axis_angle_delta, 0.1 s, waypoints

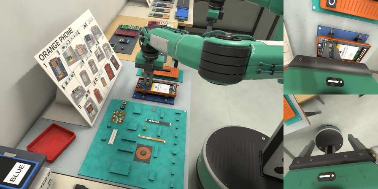R 439 -105 959, 0 0 -100, 0 -100 0, 110. L 628 242 842, 0 0 -100, -99 -16 0, 10. Base. Camera 423 982 1406, 23 -73 -64, -94 -34 6

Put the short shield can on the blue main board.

right position: 0.0 0.1 0.0; rotation: 0.34 -0.94 0.04 0.1
left position: 0.0 0.0 0.0; rotation: -0.89 -0.46 -0.04 0.7; gripper: 1.7
base: 0.0 0.0 0.0
